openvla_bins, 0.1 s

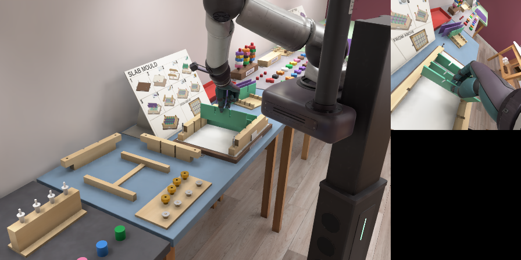R 104 -84 1423, -5 89 45, 49 -37 79, 0, tips 14 39 125, 21 54 125, 3 53 124, -9 40 66, -22 39 60. Base. Camera 1524, 1 -90 -44

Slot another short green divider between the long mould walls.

128 128 129 128 128 128 0 128 128 128 128 128 128 128 128 128 128 128 128 128 128 128 128 128 128
